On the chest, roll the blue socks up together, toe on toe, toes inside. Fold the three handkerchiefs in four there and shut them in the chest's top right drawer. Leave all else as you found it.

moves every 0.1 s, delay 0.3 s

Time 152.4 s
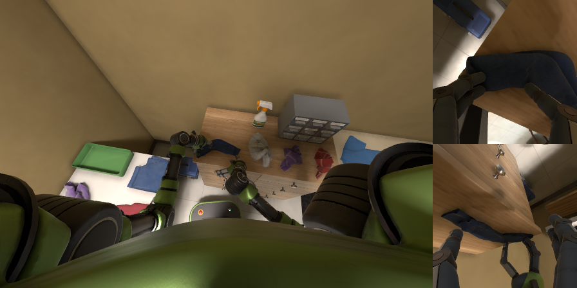C563 R516693315468585542424503435126t500425645i512574646m488574647e583645222 L481704344516599507591483539060t500539646i512462647m488462647e444654248

L484500494
L485499494
L486498494
L488496495
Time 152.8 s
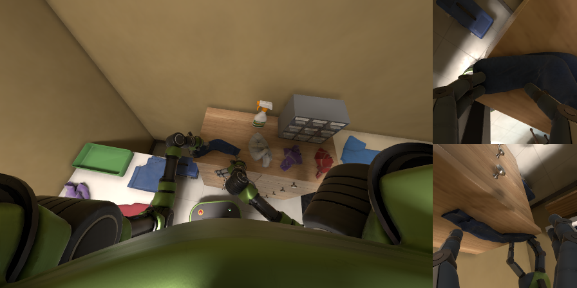C563 R516693315468585542424503435126t500425645i512574646m488574647e583645222 L475704343516598507591483539060t500539646i512462647m488462647e444654246

L492494496500500501500
L495492497500500502500
L498489498499500503500
L499487499
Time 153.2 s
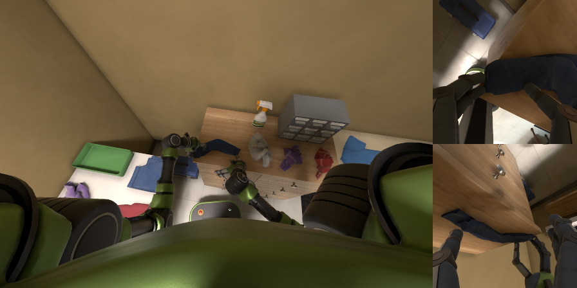C563 R516693315468585542424503435126t500425645i512574646m488574647e583645222 L471704341516598507591483539060t500539646i512462647m488462647e443654244

L500489499499500502500
hold
hold
hold
